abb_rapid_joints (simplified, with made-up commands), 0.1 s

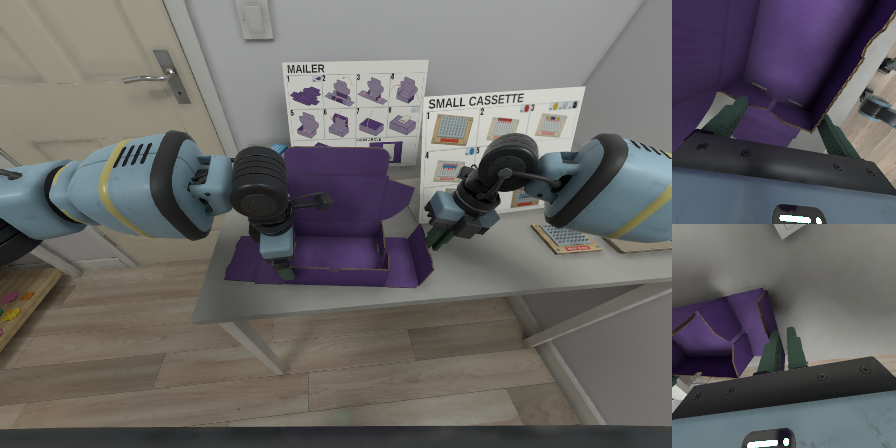R joints 118 51 -88 106 -86 78 -124, 509 -209 59, 1 23 -97, -2 -97 -23, 10. L joints 121 31 -92 113 78 -87 0, 488 99 63, 18 1 -98, -98 -13 -18, 97. Torso joints 331. Base. Camera 216 0 450, 67 0 -74, 0 -100 0
T_ROB_R: MoveAbsJ [118.0,51.1,-88.4,106.3,-85.5,78.0,-124.3], v10, fine, tool0;
T_ROB_R: g_MoveTo 10.2;
T_ROB_L: MoveAbsJ [121.4,30.8,-91.9,112.6,78.1,-87.3,-0.4], v10, fine, tool0;
T_ROB_L: g_MoveTo 96.6;
Set_torso [331.2];
Set_base [0.0,0.0,0.0];

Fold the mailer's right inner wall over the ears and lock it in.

T_ROB_R: MoveAbsJ [116.0,54.6,-87.8,107.3,-82.9,68.3,-129.3], v150, fine, tool0;
T_ROB_R: g_MoveTo 28.0;
T_ROB_L: MoveAbsJ [120.6,30.6,-92.1,111.2,79.6,-87.1,-1.7], v60, fine, tool0;
T_ROB_L: g_MoveTo 94.5;
Set_torso [328.9];
Set_base [-0.1,-0.1,0.0];
